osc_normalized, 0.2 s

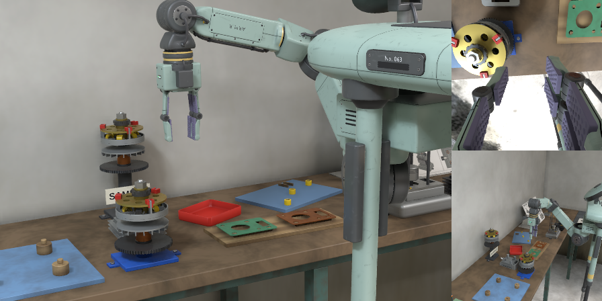R 571 236 1072, -1 0 -100, -18 -98 0, 44. Base. Camera -822 1003 1377, 83 -52 -21, -54 -84 -3

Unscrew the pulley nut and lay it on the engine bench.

[0.018, 0.169, -0.062, -0.013, 0.008, -0.626, 0.27, 0.000, 0.000, 0.000]
